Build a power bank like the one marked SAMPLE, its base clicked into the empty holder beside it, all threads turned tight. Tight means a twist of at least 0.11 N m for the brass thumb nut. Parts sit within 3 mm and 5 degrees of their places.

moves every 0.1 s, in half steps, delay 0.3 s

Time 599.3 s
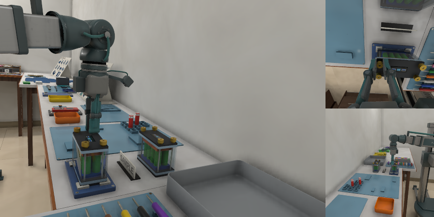C511 R460544392500600500559500419015e445490372

R498500501500588500500
R498500501501620502500
R498500501501632502500
R498500501501634502500
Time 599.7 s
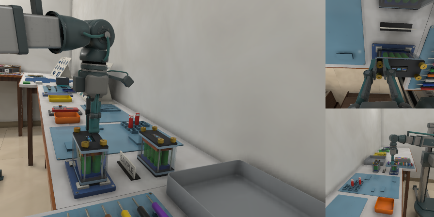C511 R460544392501600500553500415014e444490372

R498500501500634500500
R498500501500634500500
R498498501500634500500
R500498500500634500500
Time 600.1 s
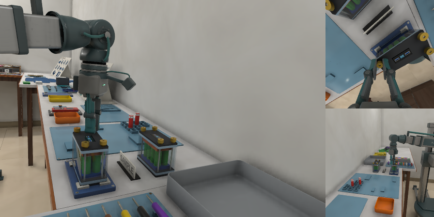C511 R460544392500600500470500404014e445490372

R500498500500632500500
R498498501500632500500
R498498501500634500500
R498498501500634500500
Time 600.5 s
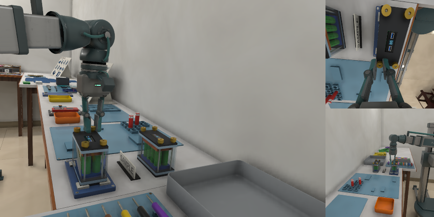C511 R460544392500600500415500447014e444490372

R498498501501634502500
R498498501501634502500
R498498501500634500500
R498498501500634500500
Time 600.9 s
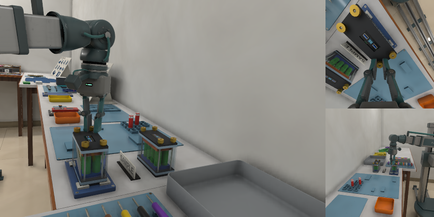C511 R460544392500600500403500525014e445490373

R498498501500634500500
R498498501502634499500
R498498501502634499500
R498498501500632500500
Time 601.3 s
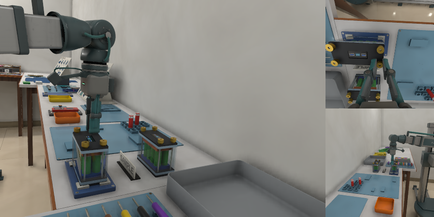C511 R460544392500600500452500588014e445490373

R498498501500632500500
R496498502500634500500
R496498502502634499500
R498498501502634499500
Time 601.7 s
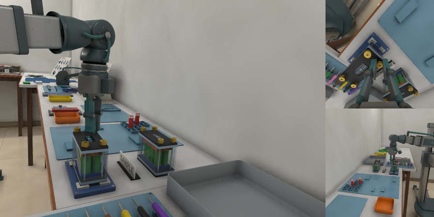C511 R460544392500600500531500595014e445490372

R498498501502634499500
R498498501501634502500
R499498503500626500500
R499498503500588500500
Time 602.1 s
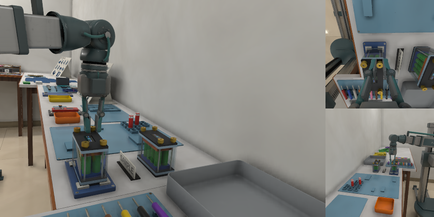C511 R460544392500600500590500543014e445490372

hold
R499498503502514499500
hold
hold
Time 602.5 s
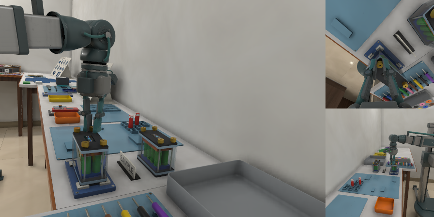C511 R460544392500600499596500471014e445490373

R499498503500500500510
R499498503500500500508
hold
hold
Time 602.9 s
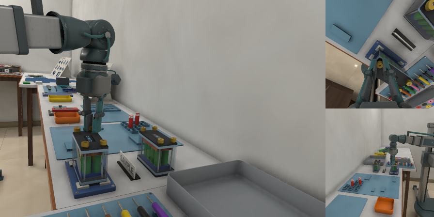C511 R460544392500600500594500465014e445490372

R500500500500492500500
R500500500500454500500
R500500500500410500500
R500500500500380500500
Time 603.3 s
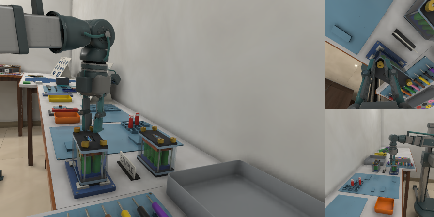C511 R460543392500600500594500465022e445489373

R500500500500370500500
R500500500500368500500
R500500500500366500500
R500500500500366500500
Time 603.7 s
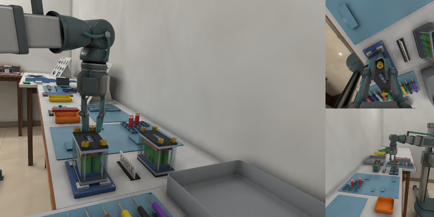C511 R460543392500600500599500517022e445489373

R499500498500366500500
R500500500500368500500
R500500500500368500500
R500500500498366501500
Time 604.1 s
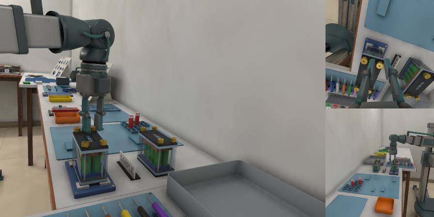C511 R460543392500600500555500583022e444489373

R500500500498366501500
R500500500500366500500
R500500500500366500500
R500500500500366500500
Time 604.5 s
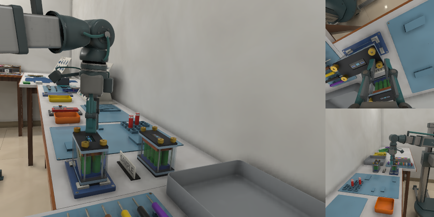C511 R460543392500600500478500598022e444489372

R500500500500366500500
R500500500500368500500
R500500500500368500500
R500500500500366500500
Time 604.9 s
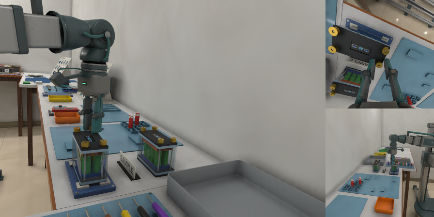C511 R460543392500600500414500551022e445489372

R500500500500366500500
R500500500500366500500
R500500500500366500500
R500500500500366500500
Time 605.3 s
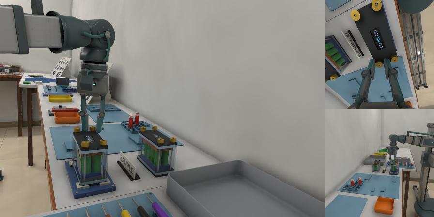C511 R460543392500600500404500472022e445489372

R500500500500368500500
R500500500500368500500
R500500500500366500500
R500500500500366500500
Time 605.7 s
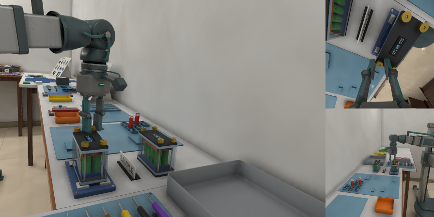C511 R460543392500600500454500411022e445489373

R500500500500374500500
R500500500500412500500
R500500500500454500500
hold
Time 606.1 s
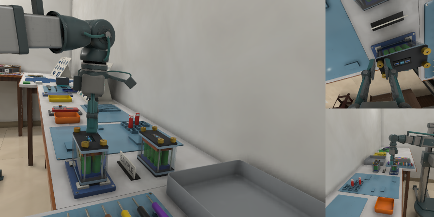C511 R460543392500600500533500406022e445489373

hold
hold
R500500500500500500489
hold
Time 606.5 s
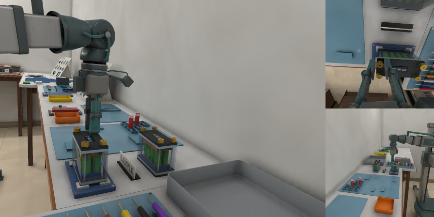C511 R460543392500600500559500419022e445489373

hold
hold
hold
hold
R498500501502508499495
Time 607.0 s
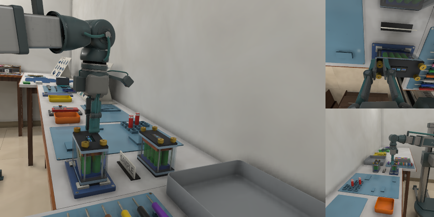C511 R460543392500600500559500419015e445489373

R498500501502546499500
R498500501500590500500
R499500503501620502500
R499500503500630500500
R499500503500632500500
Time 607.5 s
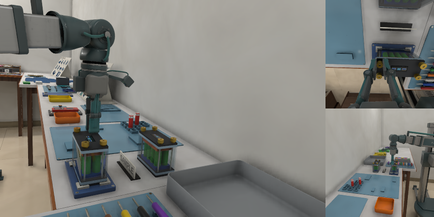C511 R460543392500600500552500415014e444489372

R498500501500634500500
R500500500500634500500
R500500500500636500500
R500500500500634500500
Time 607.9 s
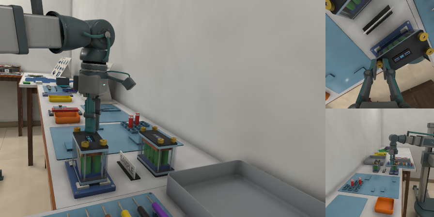C511 R460543392500600500481500402014e445489373

R498500501500634500500
R498500501500634500500
R498500501500634500500
R498500501500634500500
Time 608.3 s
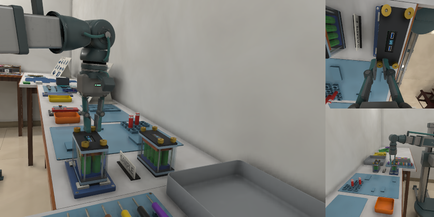C511 R460544392500600500415500447014e445489373

R498500501500632500500
R497500499500632500500
R497500499500634500500
R497500499500634500500
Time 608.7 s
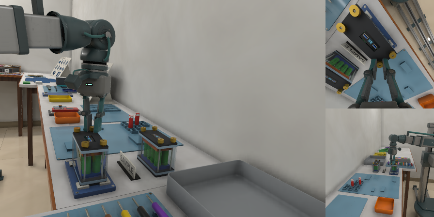C511 R460544392500600500403500526014e445490373

R498500501500634500500
R498500501500634500500
R498500501502634499500
R496500502502634499500
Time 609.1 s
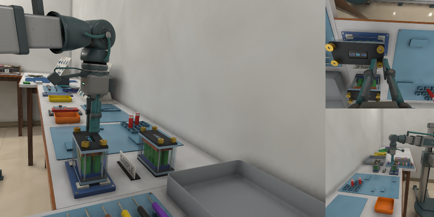C511 R460544392500600500452500588014e445490373

R496500502500632500500
R496500502501632502500
R496500502501634502500
R498498501502634499500
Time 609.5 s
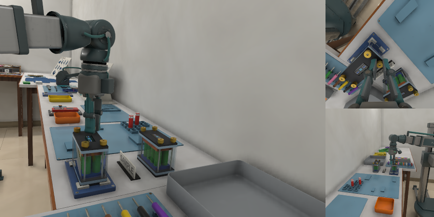C511 R460544392500600500531500595014e445490372

R498498501500634500500
R498498501500634500500
R499498503500626500500
R499498503502588499500
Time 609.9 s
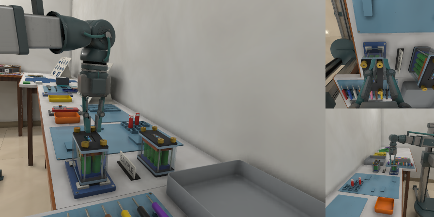C511 R460544392500600500590500543014e445490372

hold
R499498503502514499500
hold
hold
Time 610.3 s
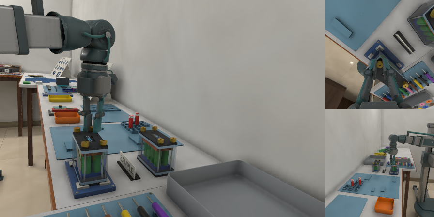C511 R460544392500600499596500471014e445490373

R499498503500500500510
R499498503500500500508
hold
hold
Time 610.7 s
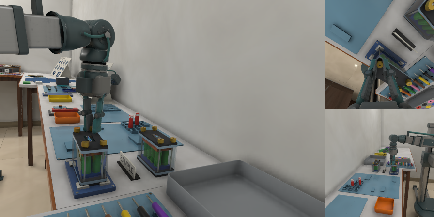C511 R460544392500600500594500465014e445490372

R500500500500492500500
R500500500500456500500
R500500500500414500500
R500500500500384500500
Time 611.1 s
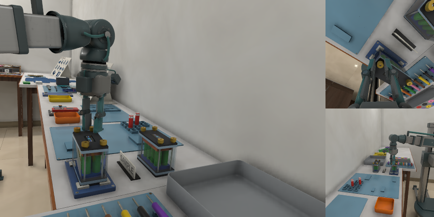C511 R460543392500600500594500465022e445489373

R500500500500374500500
R500500500500372500500
R500500500500372500500
R500500500500370500500
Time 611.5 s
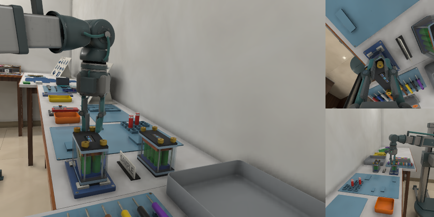C511 R460543392500600500600500506022e445489373

R500500500500370500500
R500500500500370500500
R500500500500372500500
R500500500500372500500
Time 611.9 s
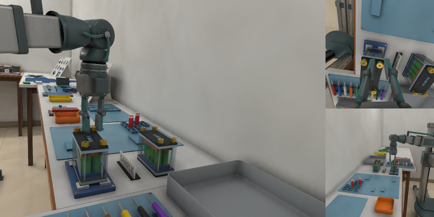C511 R460543392500600500567500574022e444489372

R500500500498372501500
R500500500498370501500
R500500500500370500500
R500500500500370500500
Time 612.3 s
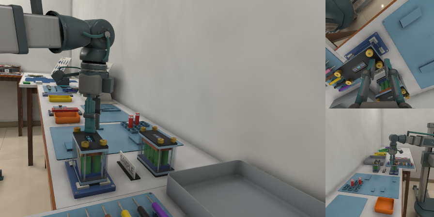C511 R460543392500600500495500600022e445489372

R500500500500372500500
R500500500500372500500
R500500500500372500500
R500500500500370500500
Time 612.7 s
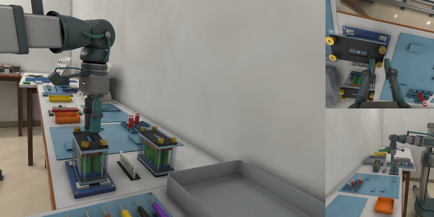C511 R460543392500600500425500567022e445489373

R500500500500370500500
R500500500500370500500
R500500500500372500500
R500500500500372500500
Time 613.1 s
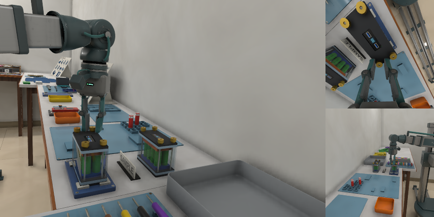C511 R460543392500600500400500494022e445489373

R500500500500372500500
R500500500500370500500
R500500500500370500500
R500500500500370500500
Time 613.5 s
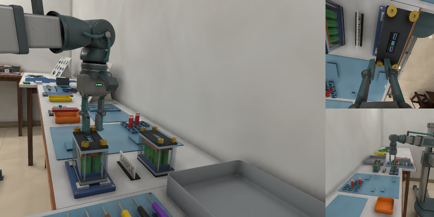C511 R460543392500600500433500425022e445489373

R500500500500378500500
R500500500500414500500
hold
hold
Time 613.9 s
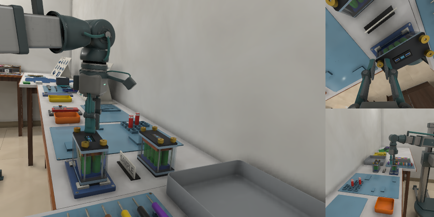C511 R460543392500600500506500400022e445489373

hold
hold
R500500500500500500489
hold
